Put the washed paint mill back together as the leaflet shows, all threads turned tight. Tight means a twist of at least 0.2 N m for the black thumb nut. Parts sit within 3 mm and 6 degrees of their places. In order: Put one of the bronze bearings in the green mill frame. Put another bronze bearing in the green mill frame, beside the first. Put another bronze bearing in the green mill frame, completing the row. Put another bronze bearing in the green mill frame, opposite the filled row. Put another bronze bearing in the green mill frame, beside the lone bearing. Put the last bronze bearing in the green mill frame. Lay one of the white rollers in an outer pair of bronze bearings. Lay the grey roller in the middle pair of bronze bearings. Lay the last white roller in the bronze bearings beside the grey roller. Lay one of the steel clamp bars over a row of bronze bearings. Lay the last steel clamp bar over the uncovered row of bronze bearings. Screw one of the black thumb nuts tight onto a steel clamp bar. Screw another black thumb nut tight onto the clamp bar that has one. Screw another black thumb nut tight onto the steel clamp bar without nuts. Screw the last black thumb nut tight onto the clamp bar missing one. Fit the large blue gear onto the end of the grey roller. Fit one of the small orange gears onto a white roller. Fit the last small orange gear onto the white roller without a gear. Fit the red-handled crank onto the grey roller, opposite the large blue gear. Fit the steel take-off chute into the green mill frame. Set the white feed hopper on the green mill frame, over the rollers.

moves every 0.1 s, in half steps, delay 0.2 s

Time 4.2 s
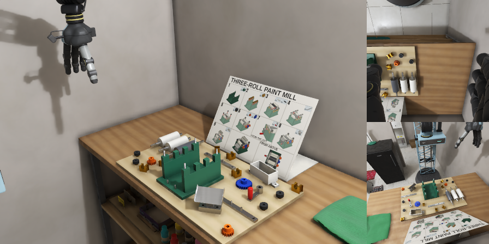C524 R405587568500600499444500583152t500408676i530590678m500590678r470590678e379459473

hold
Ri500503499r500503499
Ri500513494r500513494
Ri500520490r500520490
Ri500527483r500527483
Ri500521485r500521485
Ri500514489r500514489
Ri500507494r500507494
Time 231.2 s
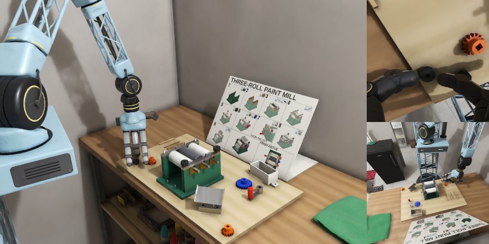C524 R444672568501600491516491402027t500474658i530622660m500525660r470624657e408494557

Ri500503497
Rt500504500i500503497m500496500
Rt500507500m500493500
Rt500510500m500490500
Rt500500499m500498499
Rt500502498i500501499m500495497r500496504
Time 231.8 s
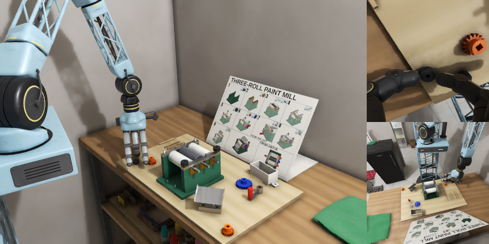C524 R444672568501600491516491402021t500476658i530621660m500521660r470624657e408494557

Rt500504496i500498502m500490494r500493506
Rt500506496i500494505m500490494r500493506
Rt500507496i500493506m500488494r500492506
Ri500492506r500492506
Ri500494504r500492506
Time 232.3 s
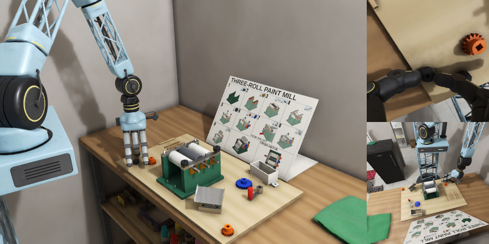C524 R444672568501600491516491402017t500478658i530618663m500519660r470619662e408494557

R500494500i500495503r500492505
R500486500i500496503r500492505
R504472498500490500500i500495503r500493504
R509456494499474502500r500493504
R516446492500452500500i500499500r500494503
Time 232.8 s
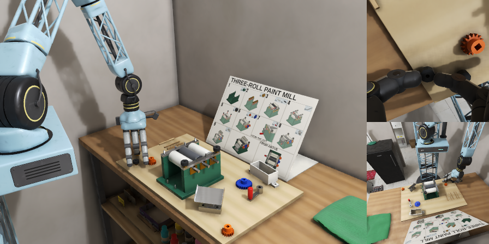C524 R444670568501600491516491402017t500478658i530608670m500519660r470607670e407493556

R522446489500430500500i500498501r500495502
R526452487500418500500i500497502r500496502
R531456487500414500500i500495502r500496502
R529460486500414500500
R528464485498414499500
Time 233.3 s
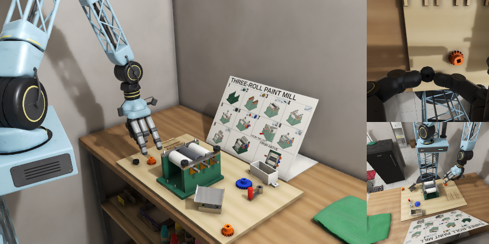C524 R450656566506600494568492427017t500478658i530603673m500519660r470598675e410480541

R529468486498414499500i500496502
R531470487500416500500
R530474485499418502500
R530478485499424502500
R526482487500428500500
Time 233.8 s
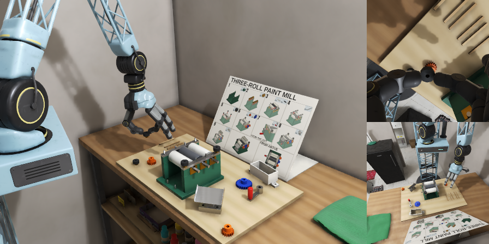C524 R457648563509600499599491493017t500478658i530597676m500519660r470595676e418473529

R526484487502432501500
R526486487502436501500
R528488488500438500500
R527490490500438500500
R525490488499436502500
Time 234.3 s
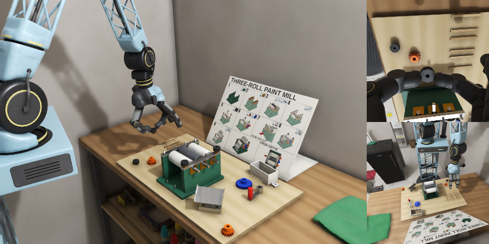C524 R465643559507600505581492558017t500478658i530596676m500519660r470595676e431470515

R526490487499436502500
R528492488502438501500
R528494488502438501500e558510443
R529494486500434500500
R531496487500432500500
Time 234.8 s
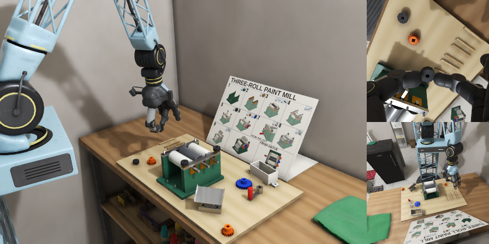C524 R472640556502600508528492596017t500478658i530596676m500519660r470595676e446471498

R532496486500428500500
R536496484500424500500
R539496483500418503500
R540496484500416503500
R543498484500414500500
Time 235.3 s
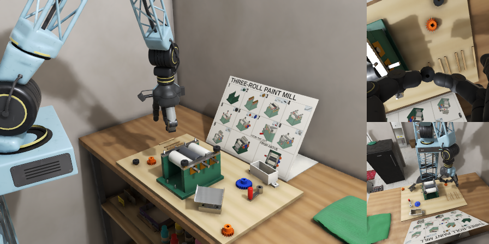C524 R480639552497600507467492594017t500478658i530596676m500519660r470595676e458474486

R544498482501414498500
R545498481500414500500
R549500479500414500500
R548500480500420500500
R542500483500434500500
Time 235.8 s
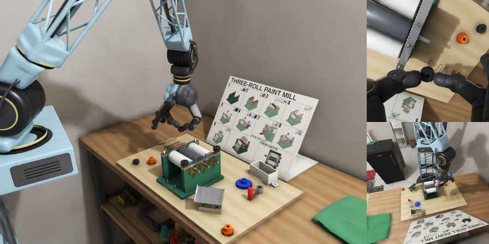C524 R493638547491600502406491532017t500478658i530595676m500519660r470595676e476487467

R532504486500452500500
R521508491500468500500
R513510495498480499500e515518489
R506510499500488497500e511512495
R501508498e504504501
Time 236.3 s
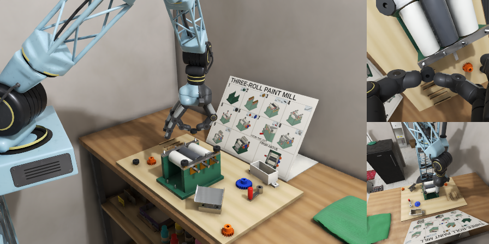C524 R502639543491600498402490483017t500478658i530595676m500519660r470595676e483495460

R498502499500498500500e502500501
R500500500
hold
hold
R497502500501500496500
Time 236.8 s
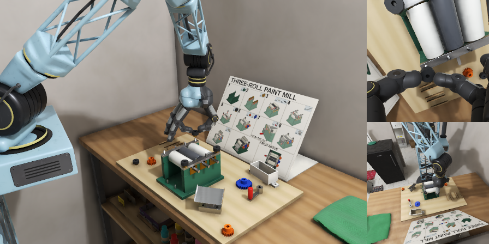C524 R503640543491600498403491479017t500478658i530595676m500519660r470595676e484496460

R496506502499500492500
R498506503
R499506502
hold
R500502497
